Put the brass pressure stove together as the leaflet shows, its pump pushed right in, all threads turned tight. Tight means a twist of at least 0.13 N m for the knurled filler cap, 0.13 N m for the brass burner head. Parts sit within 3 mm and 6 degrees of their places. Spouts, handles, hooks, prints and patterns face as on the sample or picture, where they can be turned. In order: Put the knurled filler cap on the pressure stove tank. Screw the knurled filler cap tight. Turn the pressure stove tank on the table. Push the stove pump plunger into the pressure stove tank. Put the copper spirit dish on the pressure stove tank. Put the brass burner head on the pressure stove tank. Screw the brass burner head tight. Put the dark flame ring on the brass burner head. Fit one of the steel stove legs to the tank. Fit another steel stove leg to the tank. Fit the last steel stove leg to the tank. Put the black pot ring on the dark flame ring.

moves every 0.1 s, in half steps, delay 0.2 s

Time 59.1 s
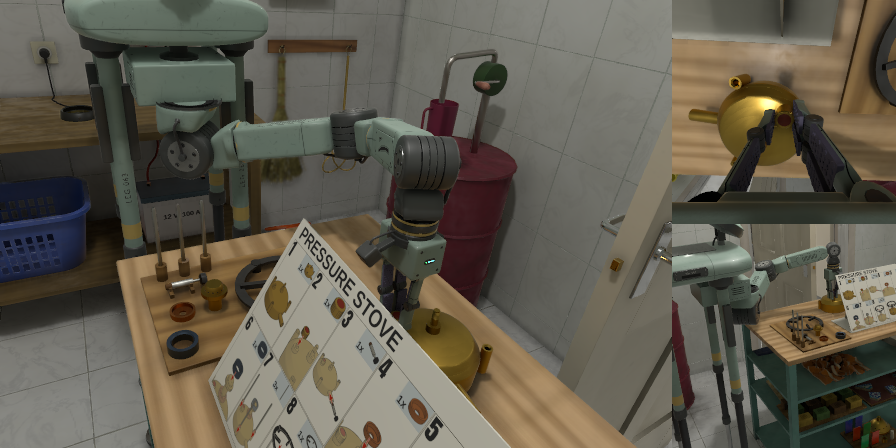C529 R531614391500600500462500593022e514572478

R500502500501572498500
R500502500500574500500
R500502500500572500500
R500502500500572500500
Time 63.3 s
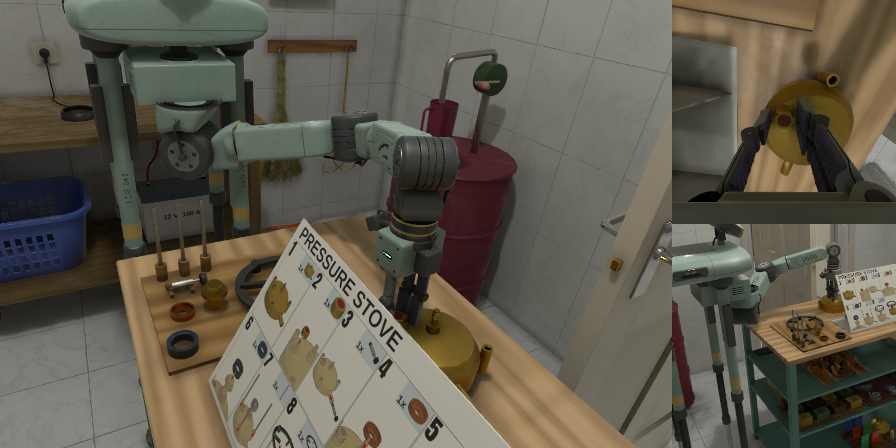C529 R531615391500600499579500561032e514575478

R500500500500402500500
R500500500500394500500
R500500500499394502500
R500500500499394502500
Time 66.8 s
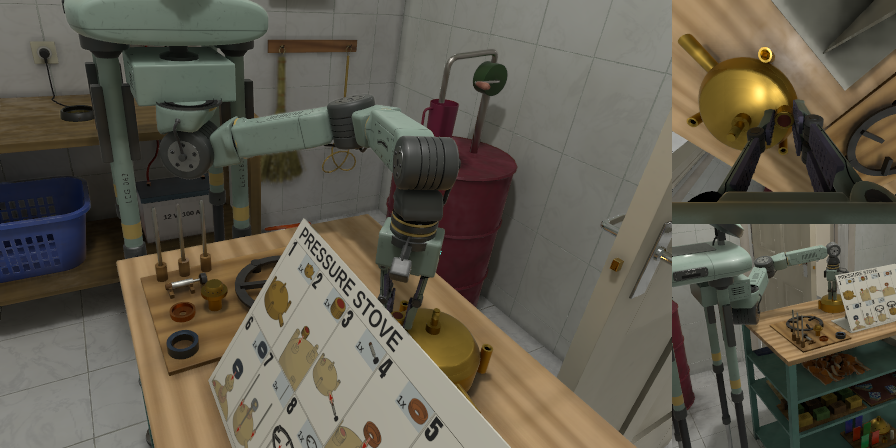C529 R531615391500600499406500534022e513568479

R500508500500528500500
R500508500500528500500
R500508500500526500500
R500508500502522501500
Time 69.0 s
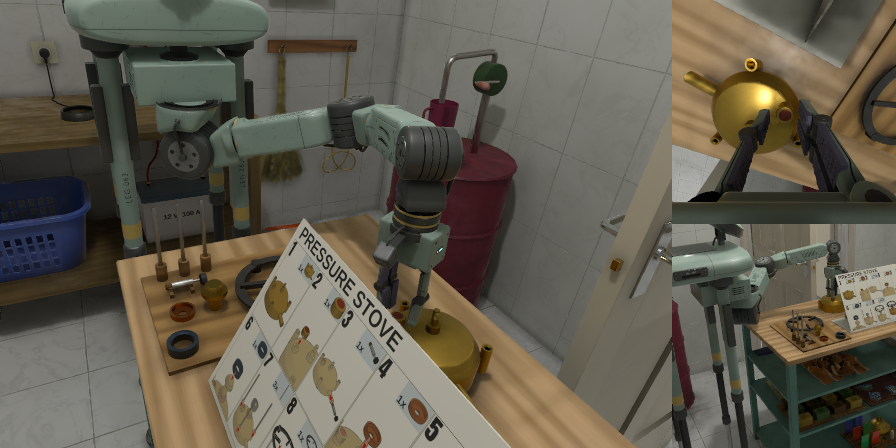C529 R533608391500600499421501561036e512566477

R558474489501496498500
R545500488
R528516493501498498500
R512516497
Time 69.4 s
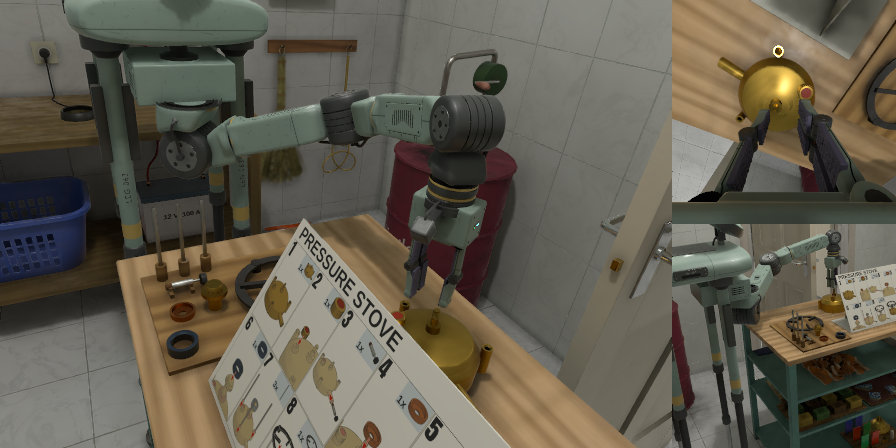C529 R543601389500600500419500559036e509564470

hold
R500502500
R500502500500500500500
hold
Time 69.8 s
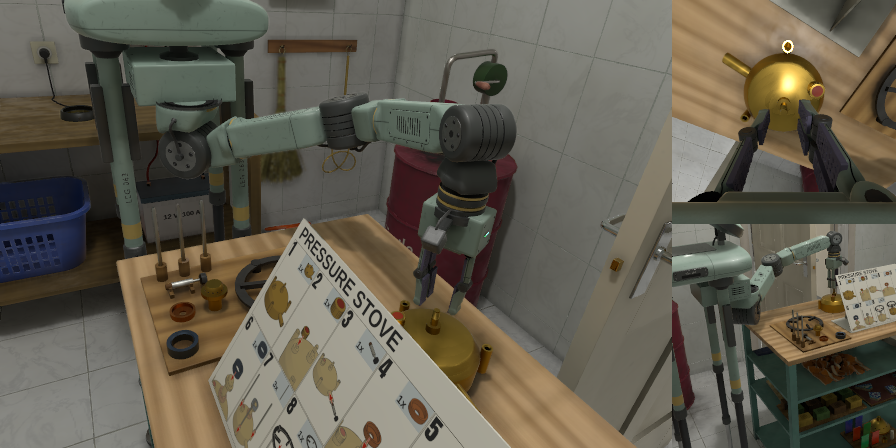C529 R545603389500600500419500559036e509565469

hold
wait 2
R500520500
R500540500
R502548501
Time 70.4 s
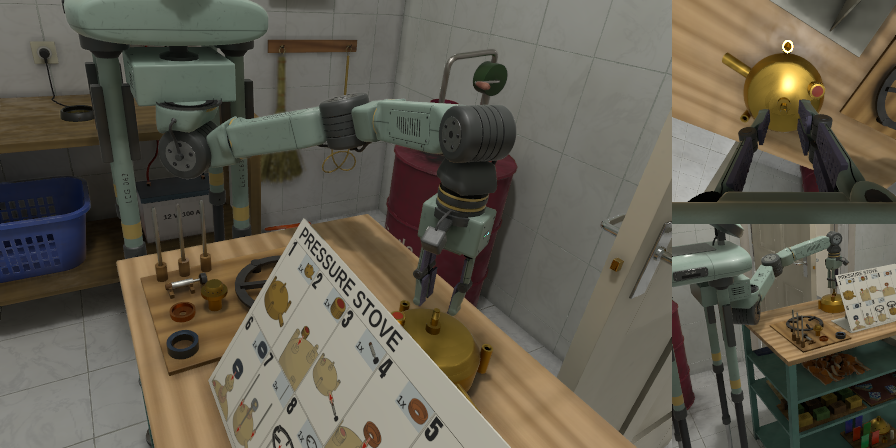C529 R545603389500600500419500559036e509565469

R500540500
R500530500
R500522500
R500512500
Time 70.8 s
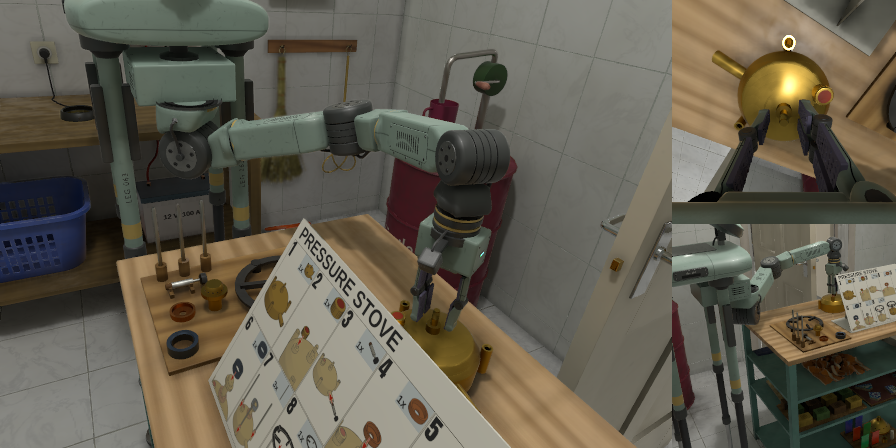C529 R545612389500600500419500559036e511569471

hold
hold
hold
R500500500500500500464
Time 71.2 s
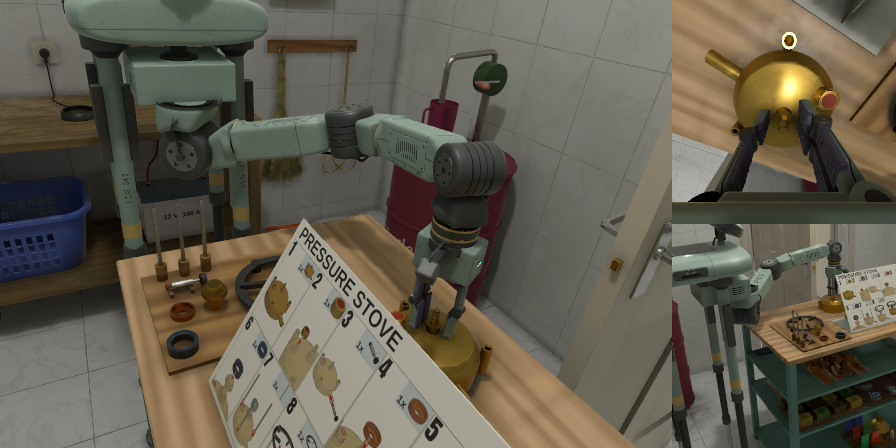C529 R545615389500600500419500559036e512570471

hold
hold
hold
hold
hold
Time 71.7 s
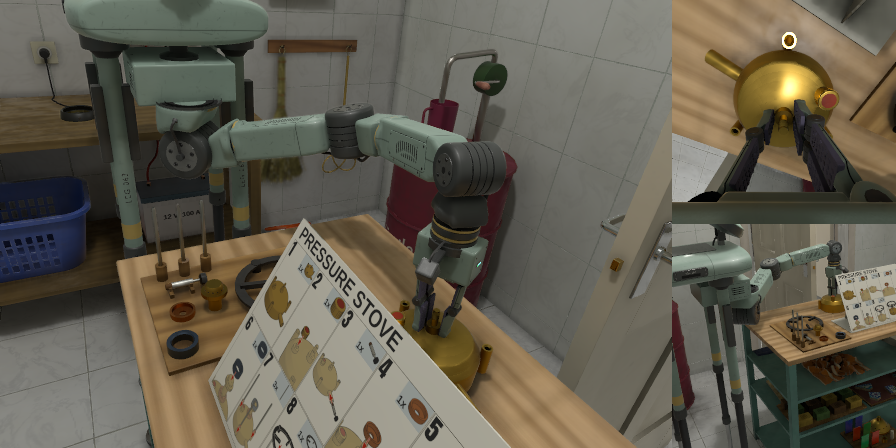C529 R545615389500600500419500559021e512570471

hold
hold
R500498500
R500494500
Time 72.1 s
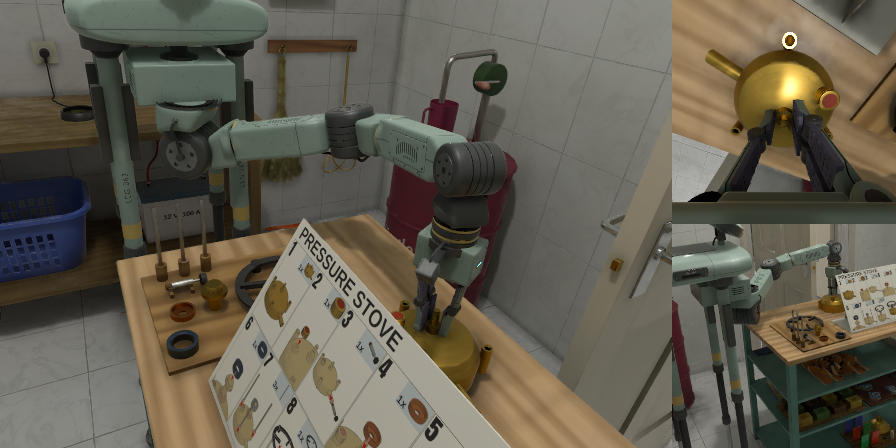C529 R545615389500600500419500559021e512570471

R500490500
R500484500
R500480500500488500500
R498478499500466500500
R497480501500446500500
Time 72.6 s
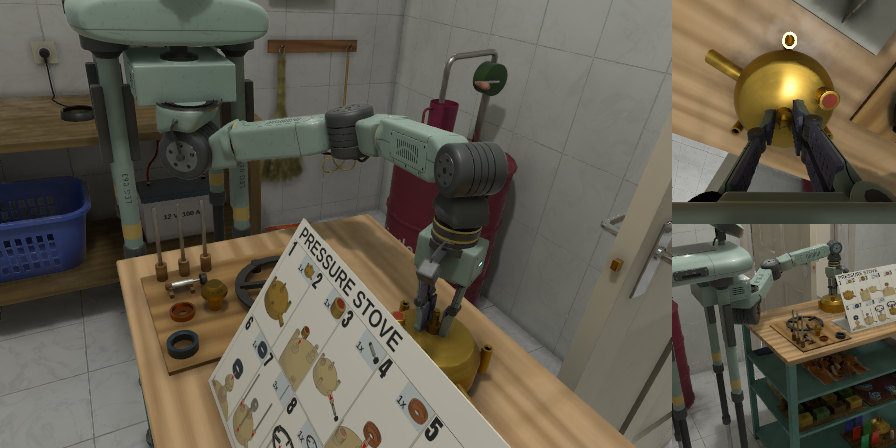C529 R545614389500600500417500556021e511570471

R497484501498434499500
R499488502498430499500
R499478502500428500500
R499478502500428500500
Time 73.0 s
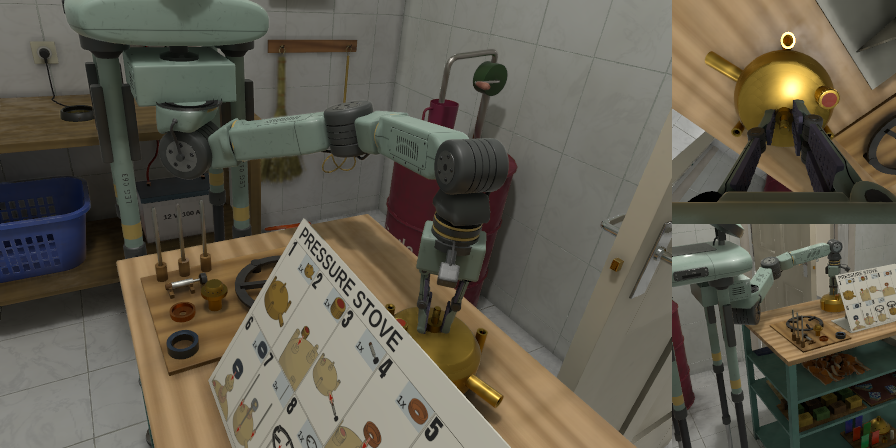C529 R545613389500600500401500514021e511568471

R497482501500430500500
R499490502500428500500
R499488502500428500500
R499488502498430499500
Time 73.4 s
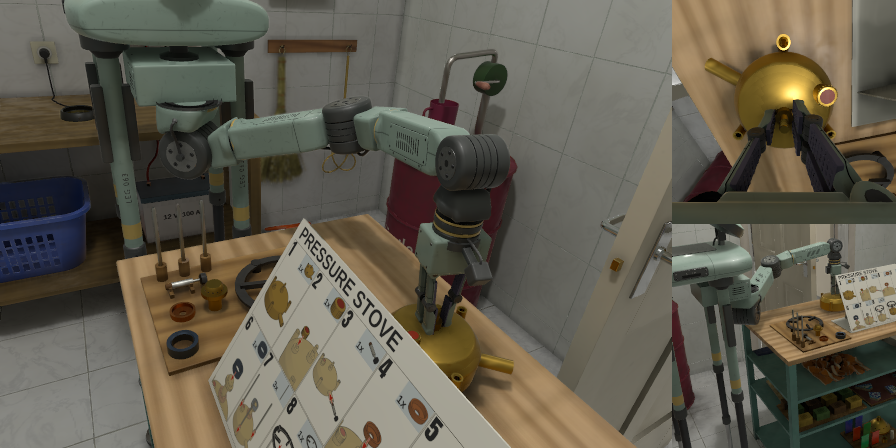C529 R545612389500600500407500463021e510567470

R499488502498428499500
R499488502500428500500
R499488502500428500500
R497488501500428500500
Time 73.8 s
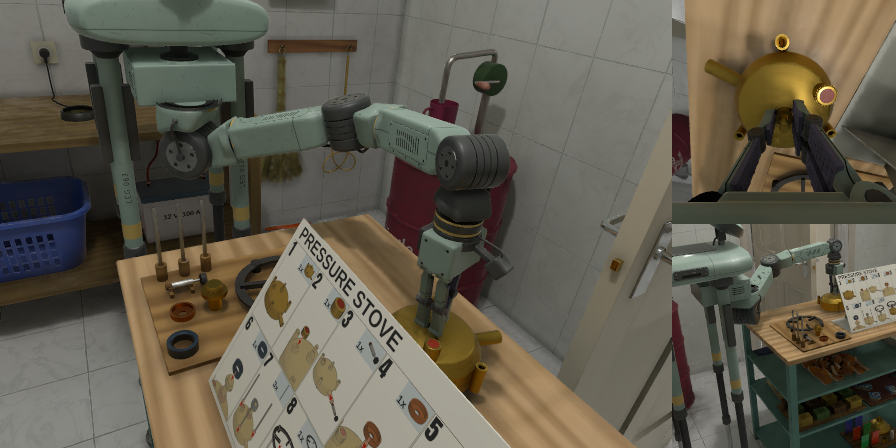C529 R545612389500600500438500421021e510565471

R497488501500428500500
R499488502500432500500
R499488502498440499500
R499490502498456499500
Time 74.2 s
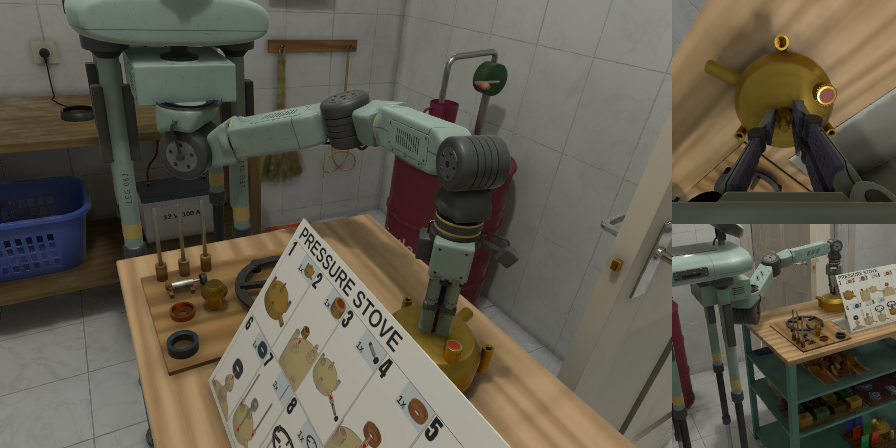C529 R545612389500600500486500401021e509564470

R497494501500478500500
R497498501
R499500502
R501498503
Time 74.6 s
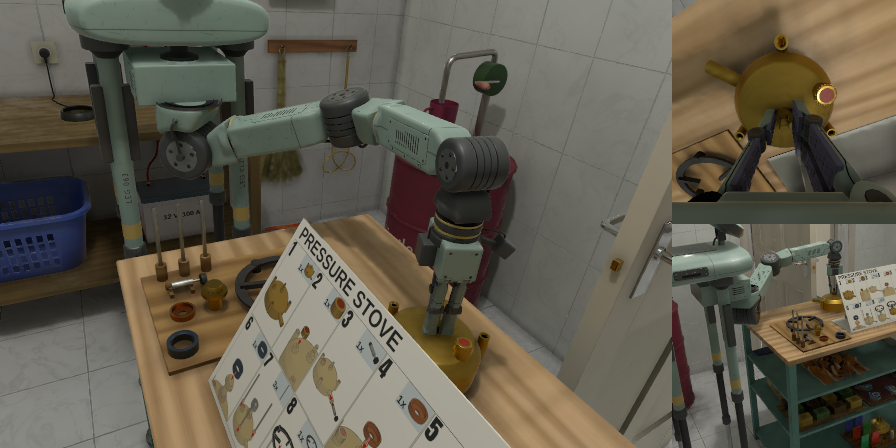C529 R545613388500600500507500400021e509564471

R501498503
R499498502
R499500502
hold
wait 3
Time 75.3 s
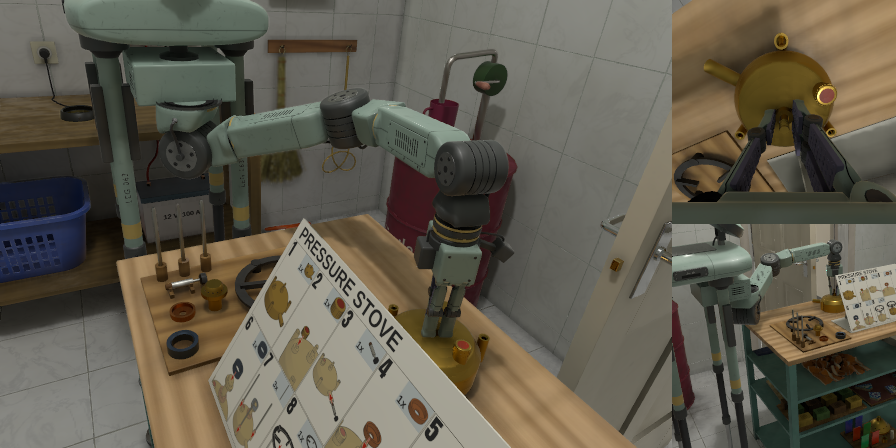C529 R545614389500600500507500400021e510564471

R500490500
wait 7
R499498502500500500514
hold
hold
